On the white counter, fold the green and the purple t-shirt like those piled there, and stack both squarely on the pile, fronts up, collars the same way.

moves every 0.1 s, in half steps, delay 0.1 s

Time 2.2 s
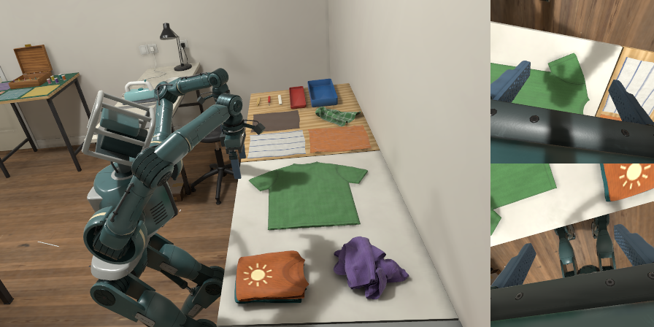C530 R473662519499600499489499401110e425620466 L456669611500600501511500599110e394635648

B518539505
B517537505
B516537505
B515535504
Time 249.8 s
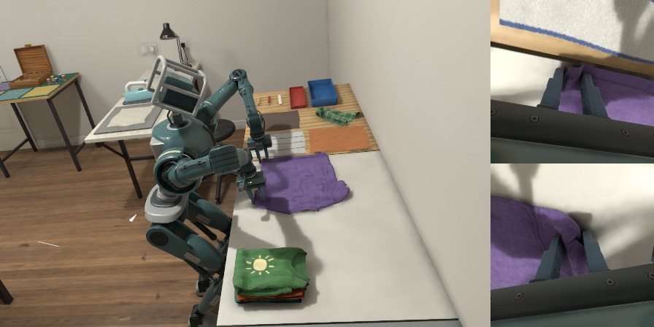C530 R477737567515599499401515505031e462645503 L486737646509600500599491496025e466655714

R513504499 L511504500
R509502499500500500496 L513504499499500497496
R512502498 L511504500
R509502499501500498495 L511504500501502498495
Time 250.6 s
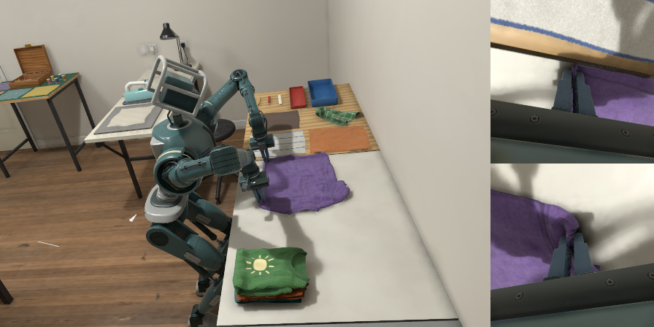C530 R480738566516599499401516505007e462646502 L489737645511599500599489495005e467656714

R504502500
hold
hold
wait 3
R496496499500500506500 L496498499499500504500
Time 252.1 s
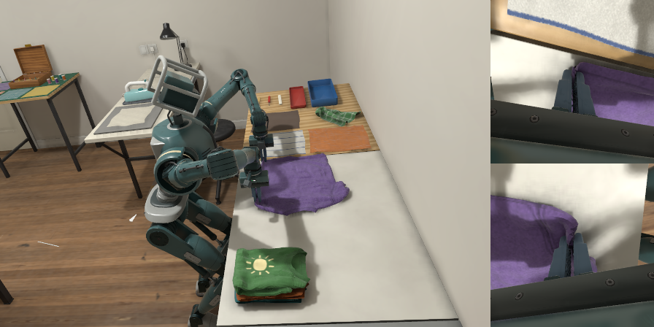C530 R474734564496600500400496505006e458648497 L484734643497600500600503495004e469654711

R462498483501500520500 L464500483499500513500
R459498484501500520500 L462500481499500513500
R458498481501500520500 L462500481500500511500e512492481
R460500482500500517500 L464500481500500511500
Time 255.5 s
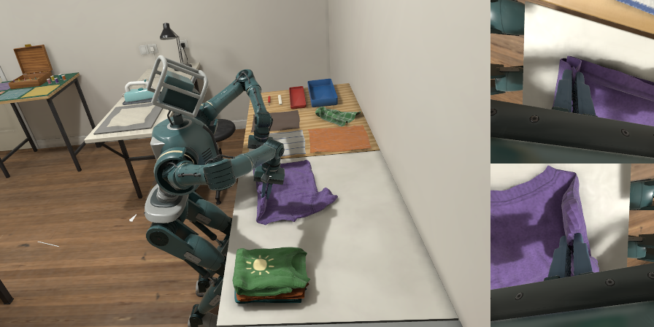C530 R486724554475597501403475504006e457652494 L479730633479598501598522495004e475653703

R521526502501500492500 L508510501500500496500
R516528502499500493500 L506510500500500496500
R516528504499500493500 L508510501500500496500
R511526504500500494500 L506508500
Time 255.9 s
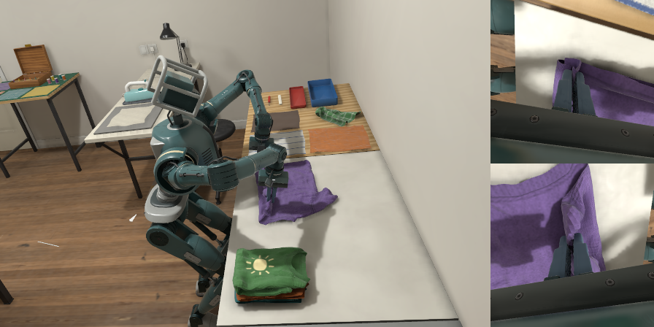C530 R490730554480598500402480504006e460654495 L481733634482598501598518495004e475654703

R509520504500500494500e505500504 L504506500
L503502499501500498500
R502502501
L500500500
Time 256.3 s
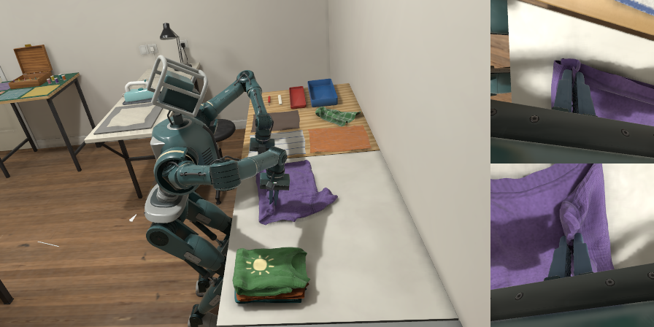C530 R491733555483598501402483504006e460654495 L481733633483598501598517495004e476654702

hold
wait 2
R496500500500500494500 L502500501498500495500
R491500501499500487500 L506502500498500488500
R487500501498500482500 L511502500498500482500
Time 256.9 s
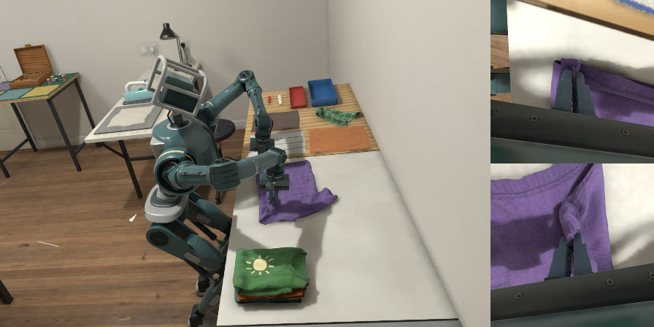C530 R490733555486599501401486504006e459654494 L482733634485599500599515495004e475654703

R485500500499500480500 L513502499499500480500
R487500501500500483500 L513502499500500483500
R491500501501500487504 L511502500501500487505
L511502500
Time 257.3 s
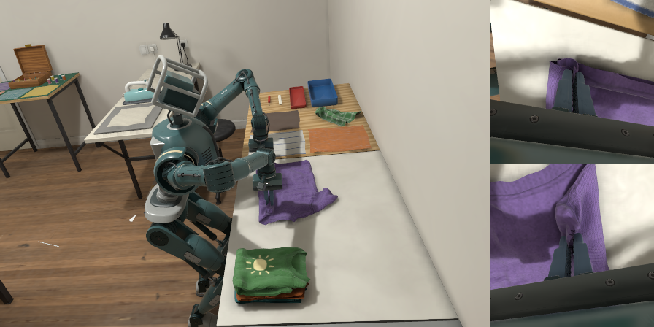C530 R487733555498600500400498504006e455653492 L484734633498600500600502495004e475653703

R503502499499500497511 L509504499499500497510
R506504500 L509504499
R509506499499500502510 L506502500500500500508
R511504500 L508500501
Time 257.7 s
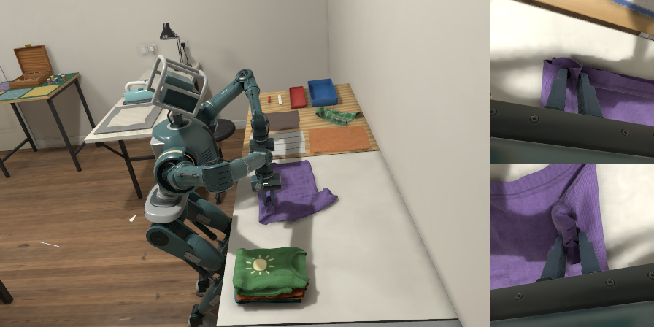C530 R488733555500600500400500504023e456653492 L486734633500600499600500495020e475653703

R513504499 L509500499e500494494
R518504498 L513500499
R524502499 L518500498
R532502500e511496511 L524500499
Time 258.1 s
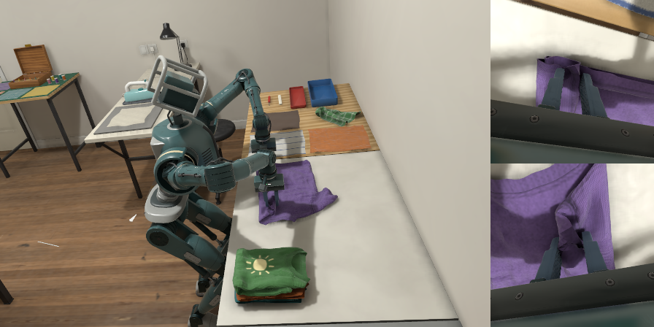C530 R491734554499600500400499504029e457654493 L489734633500600500600500495024e475653702

R539502498 L530500499
R548500498 L535500499
R550502498 L537500500
R555502498 L537500500
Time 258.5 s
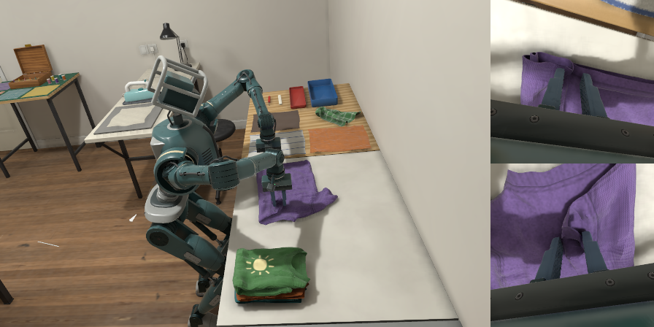C530 R500734554499600500400499504029e461654496 L495734633499600500600501495024e476654701

R555502498 L539498498501500498506
R553500497 L542490497
R548498498501500498504 L544480498500500500509e505494487
R548490500 L548466498e503488486
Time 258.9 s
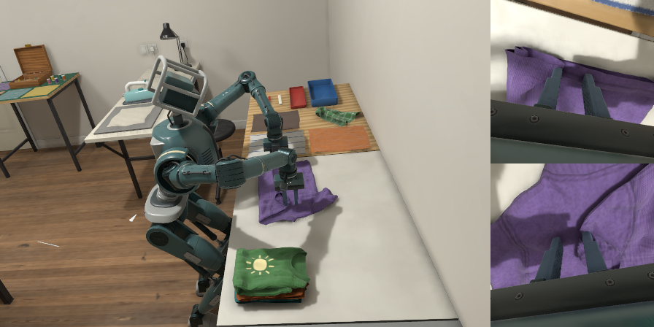C530 R512735554499600500400499504029e465656500 L504733632500600500600500495034e478654699

R548480500500500500508 L553456497501500498506e503488486
R548466500 L553450497e504488484
R547454501500500500505 L548450498500500500505e502486484
R544446503 L539456498
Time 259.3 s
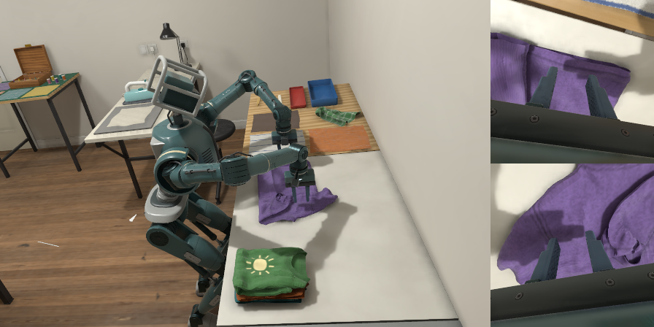C530 R522730553499600500400499504041e469655505 L514724632500600500600500495045e479651695

R540446503501500498504 L530466499
R533456503 L517482500
R525468501
R513482501
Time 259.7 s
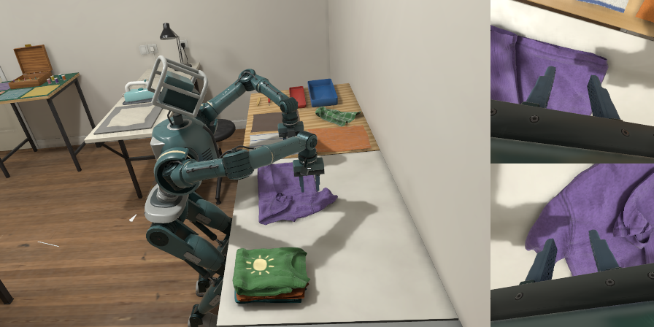C530 R530719554500600500400500504046e471653509 L520718632500600500600500495046e479651694

R504494500
hold
hold
R500500500
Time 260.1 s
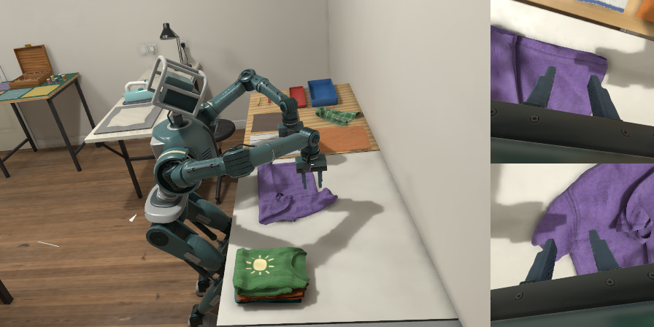C530 R531718554500600500400500504046e471653510 L520718632500600500600500495046e479651694

R502500501 L503502499
R514506503499500502500 L509506499
R526516506 L518514498499500502500
R539522509500500504500 L526520500500500504500
R548524510500500504500 L530522499500500506500
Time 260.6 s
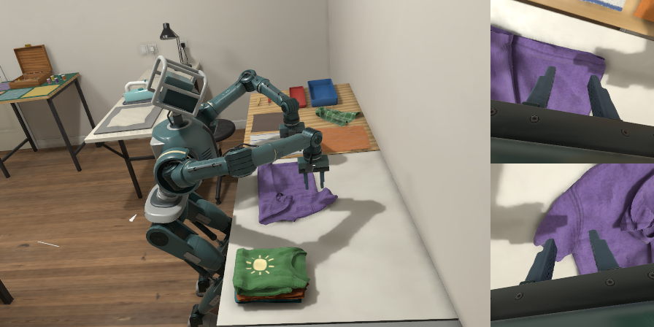C530 R535720555499600500400499504046e475656514 L522720631499600500600501495046e481653692

R551528512500500504500 L533526498500500506500
R553530513500500504500 L536528497500500506500
R551532512500500504500 L534530496502500505500
R546532510499500504500 L529530498500500504500
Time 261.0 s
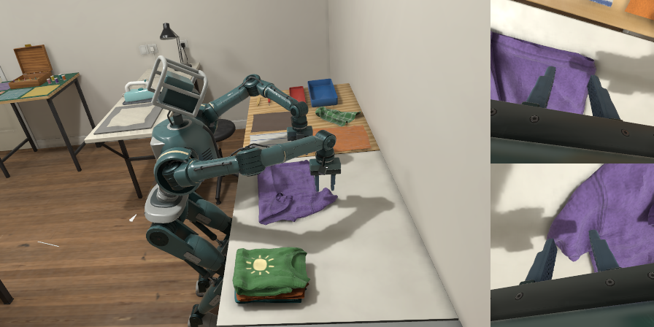C530 R546726557495600501400494504046e482664527 L529725631493600500600507495046e485658686

R534532507 L522528500e512516481
R522530504 L515528500499500502500e509512484
R513530501500502500500 L507530499
R506532500 L503532499
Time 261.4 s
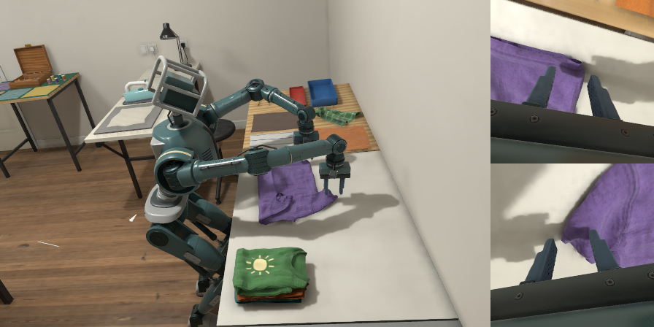C530 R552732559493600500400493504046e485671535 L533732630491600500599509495046e487662683

R500530500500500500500 L502528501
R500522500 L499524502
R501512498
R500504500 L500506500
